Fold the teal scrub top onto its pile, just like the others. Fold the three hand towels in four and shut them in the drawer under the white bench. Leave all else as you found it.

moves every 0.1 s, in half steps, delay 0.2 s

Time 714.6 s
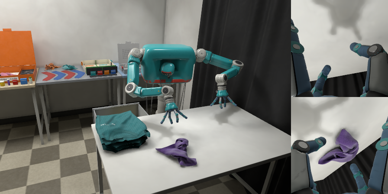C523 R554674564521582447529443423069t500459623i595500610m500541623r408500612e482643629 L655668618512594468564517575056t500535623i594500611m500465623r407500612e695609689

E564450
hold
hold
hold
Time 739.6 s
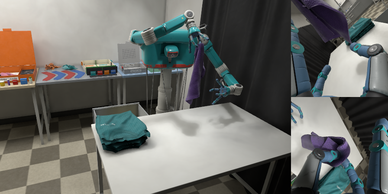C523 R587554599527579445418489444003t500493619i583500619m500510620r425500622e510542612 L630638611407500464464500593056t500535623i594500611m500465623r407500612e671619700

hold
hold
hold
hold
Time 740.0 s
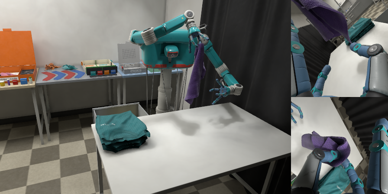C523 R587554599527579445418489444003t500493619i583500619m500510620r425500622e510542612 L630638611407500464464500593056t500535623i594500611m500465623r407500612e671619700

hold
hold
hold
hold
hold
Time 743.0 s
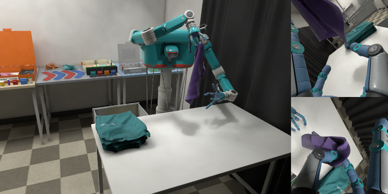C523 R587554598527579445418489444003t500493619i583500619m500510620r425500622e510542612 L619647608408491463464491593056t500535623i594500611m500465623r407500612e661624695

L467516491505500509500e479506481
L465514489505500509500
L465512489505500509500
L465508491505500509500
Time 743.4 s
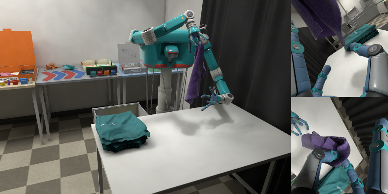C523 R587554598527579445418489444003t500493619i583500619m500510620r425500622e510542612 L612651605408486463465486593056t500535623i594500611m500465623r407500612e656626691

L463504490505498509500
L463502489505498509500
L463500489503500507500
L464498487
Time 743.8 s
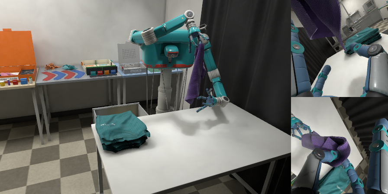C523 R587554599527579445418489444003t500493619i583500619m500510620r425500622e510542612 L604652603410481462465480592056t500535623i594500611m500465623r407500612e650628688

L466498487
L464496487
L463496489
L463494489
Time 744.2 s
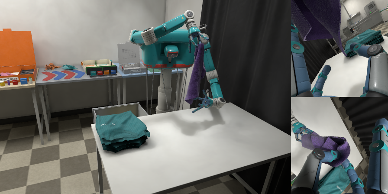C523 R587554598527579445418489444003t500493619i583500619m500510620r425500622e510542612 L596652599410481462466480592056t500535623i594500611m500465623r407500612e645629684

L466492487
L470492487
L473492490
L479494493
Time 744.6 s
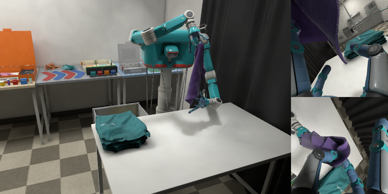C523 R587554598527579445418489444003t500493619i583500619m500510620r425500622e510542612 L590651597410481462466480592056t500535623i594500611m500465623r407500612e641629682

L484494496
hold
hold
hold
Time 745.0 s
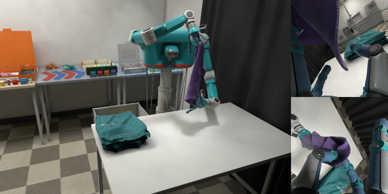C523 R587554598527579445418489444003t500493619i583500619m500510620r425500622e510542612 L587651595410481462466480592056t500535623i594500611m500465623r407500612e640629681

hold
hold
hold
hold
hold
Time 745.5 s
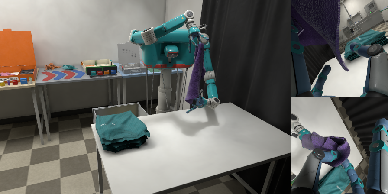C523 R587554598527579445418489444003t500493619i583500619m500510620r425500622e510542612 L587651595410481462466480592056t500535623i594500611m500465623r407500612e640629681

L500496500t500499500i502500498m500502500
L498496500t500497500m500505499
L498496500t500489497i500500499m500516495r498500499
L498496500t500496500i503500497m500505500r496500497
L498496498t500497501i503500497m500503501
Lt500499502m500500503
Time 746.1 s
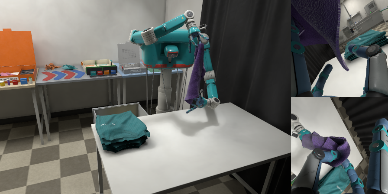C523 R587554598527579445418489444003t500493619i583500619m500510620r425500622e510542612 L587651595410481462466480592039t500528621i592500612m500475621r406500611e640629680

L498496500t500497501m500503501
Lt500495500m500504500
Lt500497499m500505498
Lt500491497i502500498m500513495r501500501
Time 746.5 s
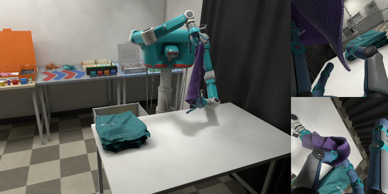C523 R587554598527579445418489444003t500493619i583500619m500510620r425500622e510542612 L586650594410481462466480592035t500525623i592500612m500476623r405500610e639628680

Lt500498500i504500497m500501500r499500499
Lt500496499i503500497m500505499r500500499
Lt500503501i504500496m500495502r498500498
Lt500498501m500499502
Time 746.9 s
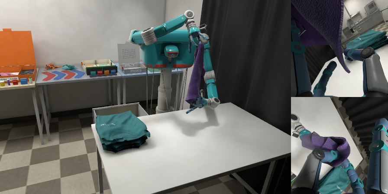C523 R587554598527579445418489444003t500493619i583500619m500510620r425500622e510542612 L586650594410481462466480592026t500521622i593500612m500482622r406500610e639629680

Lt500497499i503500497m500504499r498500498
L500498502t500499501i504500497m500501501r498500498
Lt500495498i503500497m500508497
Lt500489495i500500499m500515492r501500500
Lt500499500i503500497m500500501r497500497
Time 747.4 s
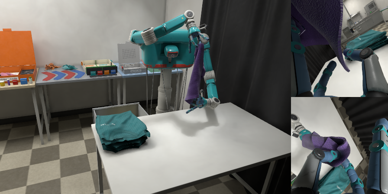C523 R587554598527579445418489444003t500493619i583500619m500510620r425500622e510542612 L586651594410481462466480592023t500519622i593500612m500483622r407500611e639629680

Lt500495498i502500498m500507497r498500498
Lt500504504i505500495m500493505r495500496
Lt500498500i504500497m500503499r496500497
Lt500503502i505500496m500494503r495500496
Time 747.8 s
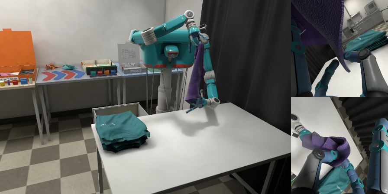C523 R587554598527579445418489444003t500493619i583500619m500510620r425500622e510542612 L586651594410481462466480592010t500513620i591500613m500490620r409500613e639629680

Lt500499501m500499502
Lt500498499i502500498m500502499r499500499
Lt500499501i501500499m500500501r499500499
Lt500495498m500507497r500500499
